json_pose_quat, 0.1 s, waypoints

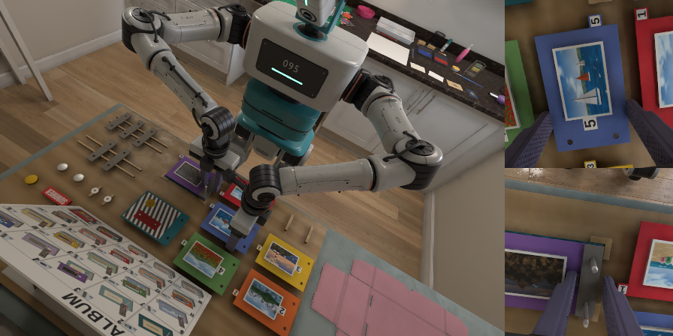R 426 -43 32, 0 3 -100, 0 100 3, 33. L 504 110 31, 0 -1 -100, -100 0 0, 95. Camera 793 135 684, -61 -12 -78, -47 86 23
{"right": {"position": [0.426, -0.043, 0.032], "rotation": [0.002, 0.001, -1.000, -0.016], "gripper": 0.033}, "left": {"position": [0.504, 0.110, 0.031], "rotation": [0.002, 0.707, -0.707, 0.002], "gripper": 0.095}}

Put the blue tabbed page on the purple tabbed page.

{"right": {"position": [0.426, -0.043, 0.045], "rotation": [0.003, 0.001, -1.000, -0.015]}, "left": {"position": [0.504, 0.110, 0.045], "rotation": [-0.002, 0.705, -0.710, 0.000], "gripper": 0.085}}
